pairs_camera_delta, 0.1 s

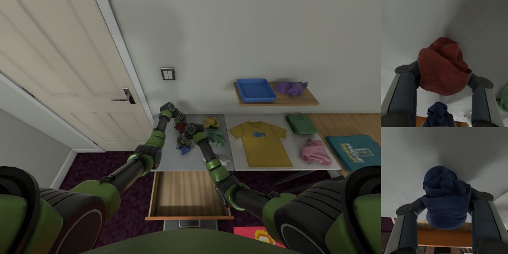R -42 152 895, 0 57 82, 98 -16 11, 23, tips 0 -21 145, 12 19 146, -12 19 147. L -75 3 998, 0 57 82, 98 -15 10, 24, tips 0 21 145, 12 -20 146, -12 -20 146. Base. Head 0 55. Camera 1668, 0 -57 -82

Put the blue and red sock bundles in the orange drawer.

R: position x=+9 y=+1 z=-28 rotation rx=-0.6 ry=+0.7 rz=+0.6 grip=-1 thumb thumb_x=+0 thumb_y=+1 thumb_z=+0 index index_x=+0 index_y=-1 index_z=+0 middle middle_x=+0 middle_y=-1 middle_z=+0 | L: position x=-3 y=+6 z=-33 rotation rx=-0.6 ry=-0.1 rz=+0.0 grip=-1 thumb thumb_x=+0 thumb_y=+0 thumb_z=+0 index index_x=+0 index_y=+1 index_z=+0 middle middle_x=+0 middle_y=+1 middle_z=+0 | base forward=+0 left=+0 turn_left=+0.0
